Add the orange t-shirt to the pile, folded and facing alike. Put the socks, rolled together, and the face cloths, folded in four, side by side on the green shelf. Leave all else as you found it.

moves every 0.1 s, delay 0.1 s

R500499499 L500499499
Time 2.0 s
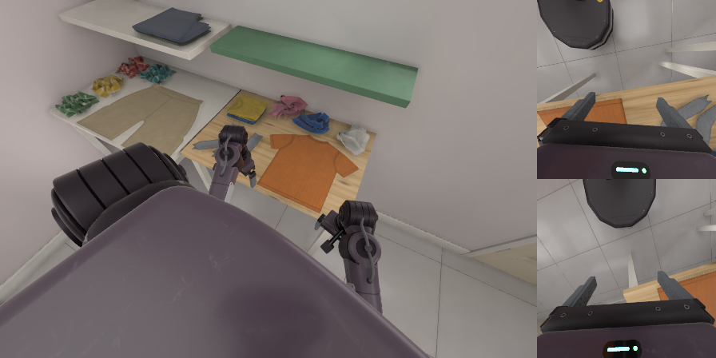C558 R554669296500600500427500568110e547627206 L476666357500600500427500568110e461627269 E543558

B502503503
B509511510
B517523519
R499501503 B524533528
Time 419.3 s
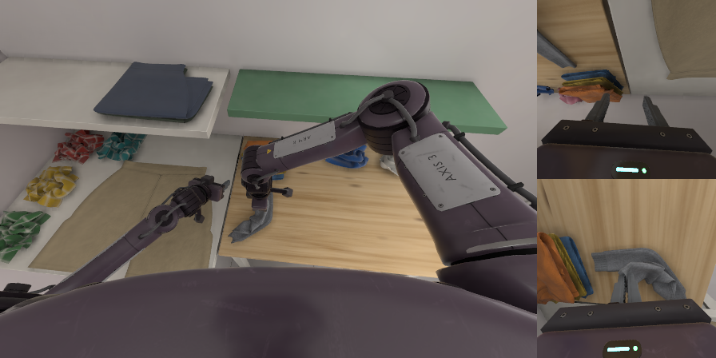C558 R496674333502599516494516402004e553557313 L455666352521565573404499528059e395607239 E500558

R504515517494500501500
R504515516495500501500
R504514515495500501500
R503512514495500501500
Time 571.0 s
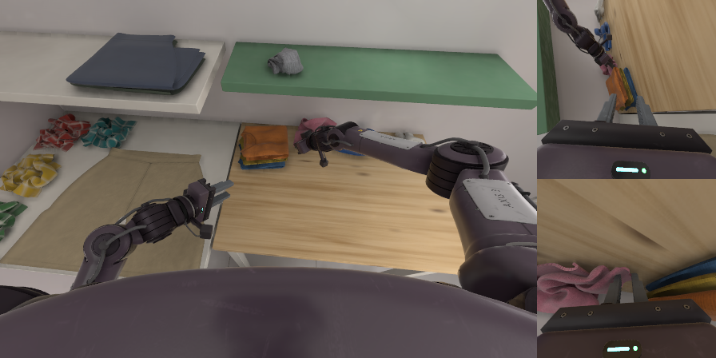C558 R535667399471576558415508447012e590577302 L473630323557550565467586462035e414612207 E500558

hold
hold
R499503497499500500496
hold
hold
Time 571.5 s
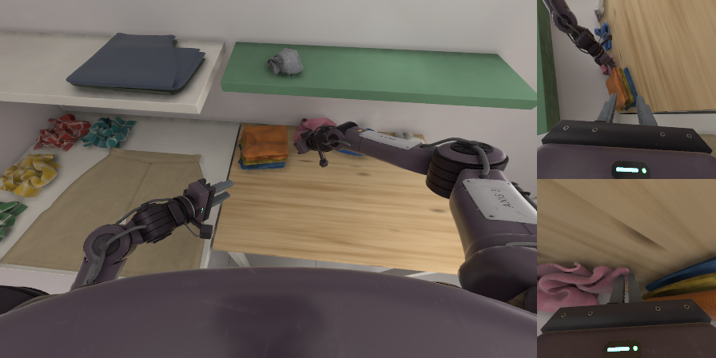C558 R534667399471576558415508447006e590577302 L473630323557550565467586462035e414612207 E500558

hold
R499503498500499500495
hold
hold
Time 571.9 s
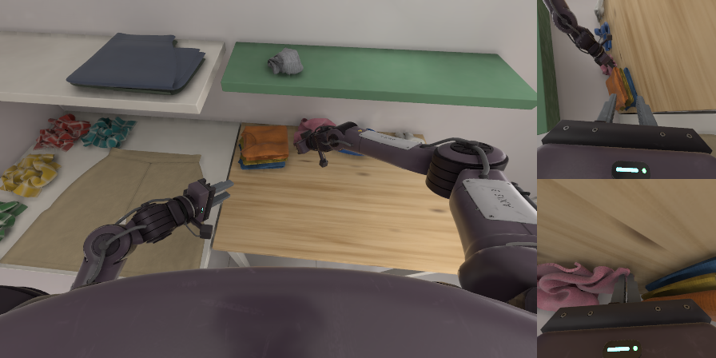C558 R534667399471576559415509447002e590577302 L473630323557550565467586462035e414612207 E500558

hold
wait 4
R502493495499499501500
R504486490499497502500
R506480488500496502500
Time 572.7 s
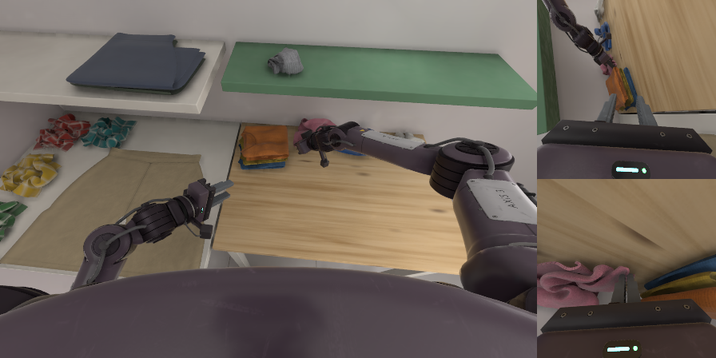C558 R535665397470576558416507446002e592577301 L473630323557550565467586462035e414612206 E500558

R507476486500496502500
R508476482501495500500
R507477477503494498500
R508478471505494496500e526485483
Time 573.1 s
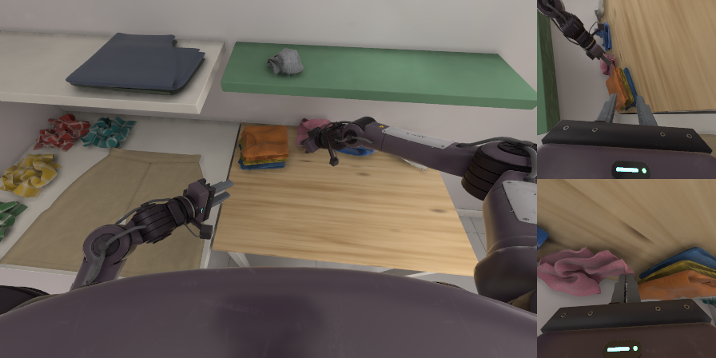C558 R538656390465575556420508440002e602572297 L473630323557550565467586462035e414612206 E500558

R508479466505493495500e527483480
R508479463505492495500
R508479461506492494500
R508478462506492494500
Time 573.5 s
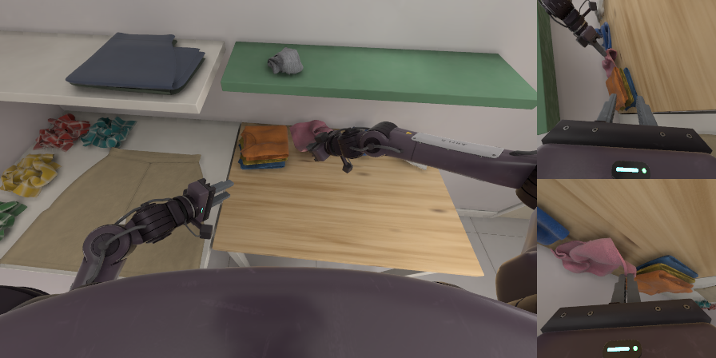C558 R542646375464573558428518433002e614565287 L473630323557550565467586462035e414612206 E500558

R507477465506492494500
R506475471507492492500
R505473475508492491500
R505471478508492491500
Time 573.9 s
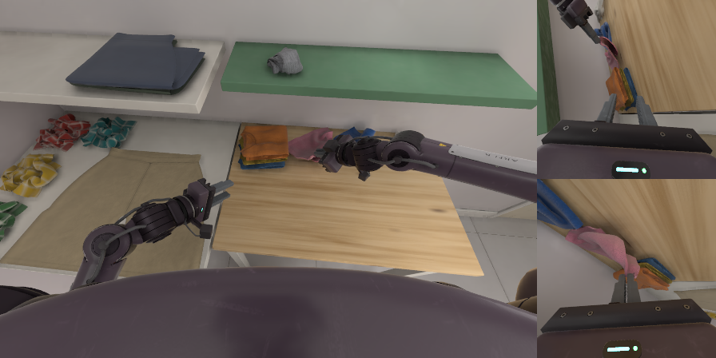C558 R545636361465571562439533428002e623560275 L473630323557550565467586462035e414612207 E500558

R505471480509491490500
R505471482509491490500
R504471484508492491500
R503472486507493492500
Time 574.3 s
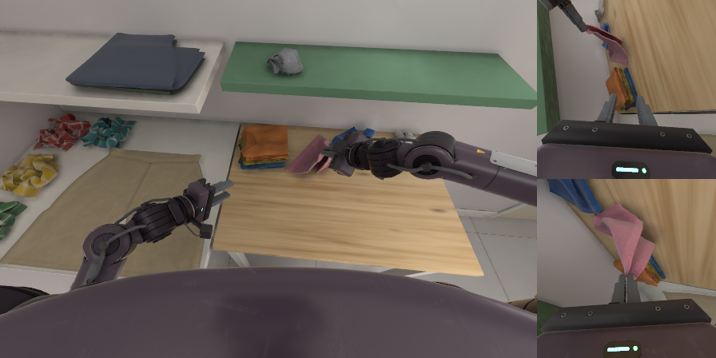C558 R547623353467567566455550426002e629556264 L473630323557550565467586462035e414612207 E500558

R502472488507493492500
R502475490507494493500
R502476492506494493500
R501479494505495494500
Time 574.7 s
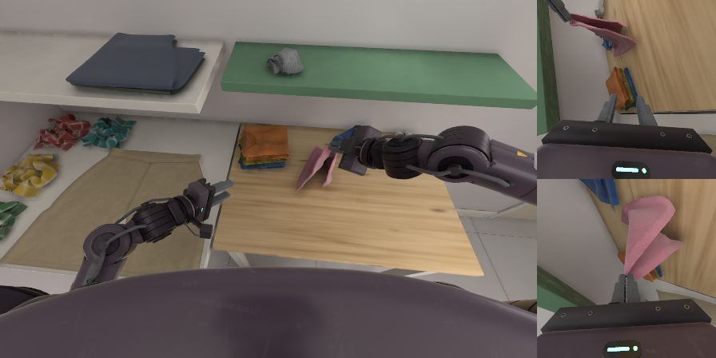C558 R548612348468564570468562428002e631554256 L473630323557550565467586462035e414612207 E500558

R500482496504496496500
R500490498502498497500
R500497499
R499499499501500500500
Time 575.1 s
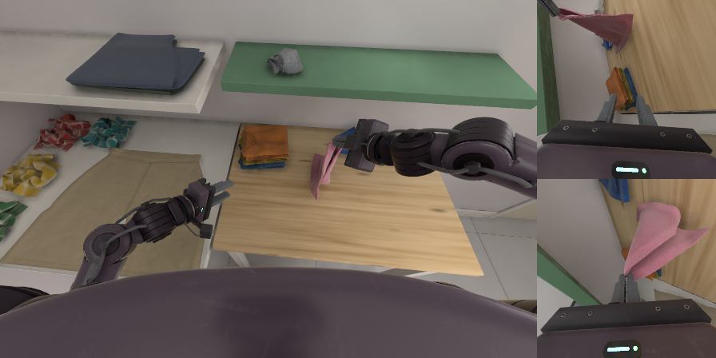C558 R549605347468563571476567430002e632553253 L473630324557550565467586462035e414612207 E500558

hold
hold
hold
hold
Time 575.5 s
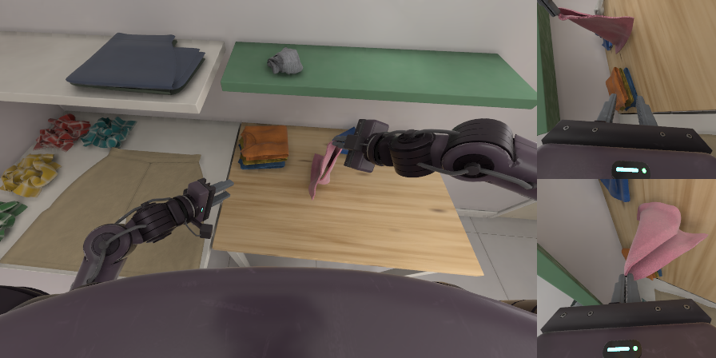C558 R549606347468562572475567430002e632553252 L473630323557550565467586462035e414612207 E500558

hold
hold
hold
hold
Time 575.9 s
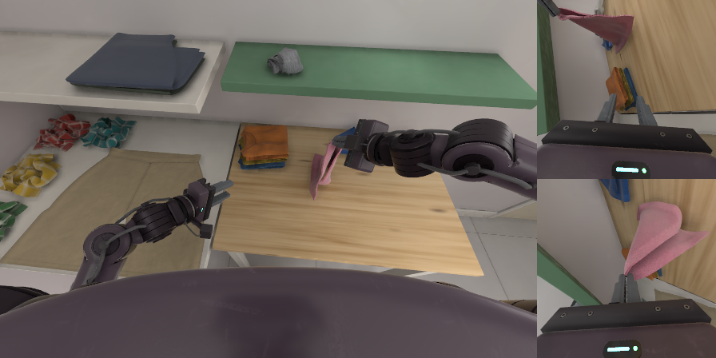C558 R549606347468562571475567430002e632553252 L473630323557550565467586462035e414612207 E500558

hold
hold
hold
hold
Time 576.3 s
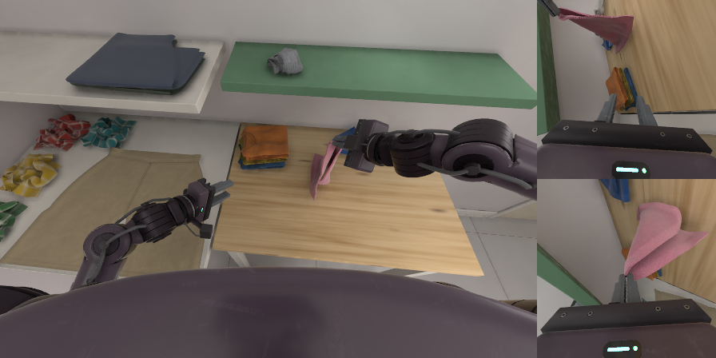C558 R549606347468562571475567430002e632553252 L473630323557550565467586462035e414612207 E500558

hold
hold
hold
hold
